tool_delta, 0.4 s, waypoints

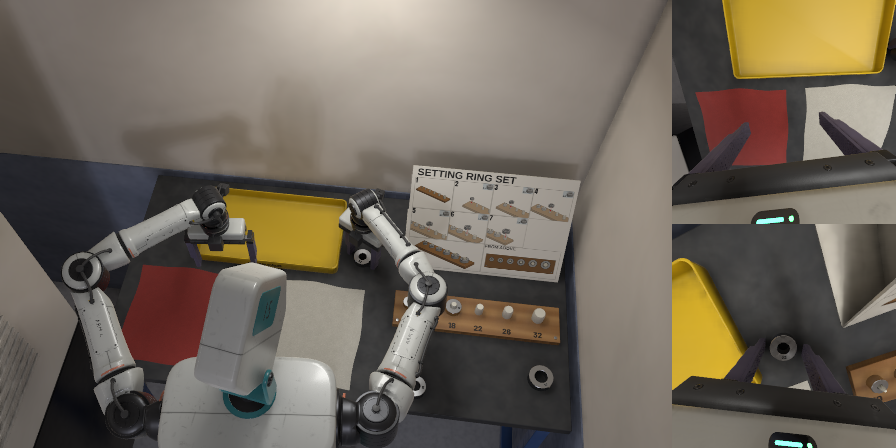R 43 1718 992, 0 100 0, 79 0 -61, 68. L -304 1569 898, 0 100 0, 100 0 -2, 128. Base. Camera 1739, -1 84 54, 100 2 0

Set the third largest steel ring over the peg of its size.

R500500505500500500460 L500500500
